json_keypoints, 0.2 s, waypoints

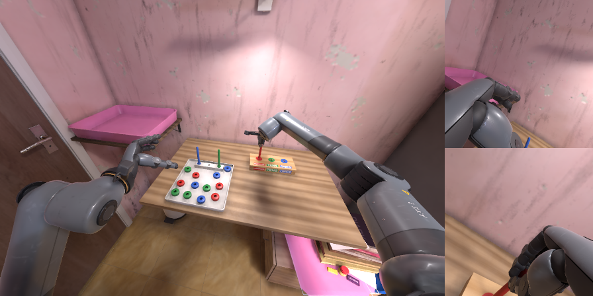R 783 -313 149, 20 -7 -98, 88 -42 21, 2, tips 17 37 122, 24 49 122, 6 62 126, -14 43 56. L 520 116 333, 61 -68 -42, -80 -52 -30, 96, tips 17 13 122, 29 -106 124, 6 -107 125, -18 -107 121. Camera 137 -12 603, 81 -11 -58, -13 -99 0
{"right": {"points": [759.0, -304.8, 266.6, 773.5, -307.9, 147.0, 793.2, -317.2, 151.8], "thumb": [17.0, 36.6, 122.4], "index": [23.7, 48.8, 122.4], "middle": [5.6, 62.0, 125.7], "ring": [-13.6, 42.9, 55.8]}, "left": {"points": [447.1, 197.3, 383.1, 473.7, 85.8, 315.1, 566.0, 146.6, 350.3], "thumb": [16.8, 12.6, 122.0], "index": [29.1, -105.9, 123.5], "middle": [5.6, -106.9, 124.6], "ring": [-18.0, -107.0, 121.0]}}

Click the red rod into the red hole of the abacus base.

{"right": {"points": [759.0, -305.8, 266.4, 763.8, -304.4, 144.5, 802.9, -322.8, 153.9], "thumb": [17.0, 24.6, 123.4], "index": [25.7, 69.8, 124.4], "middle": [5.6, 72.0, 124.7], "ring": [-13.6, 41.9, 60.8]}, "left": {"points": [447.1, 197.0, 383.1, 473.6, 85.5, 315.1, 565.9, 146.3, 350.3]}}
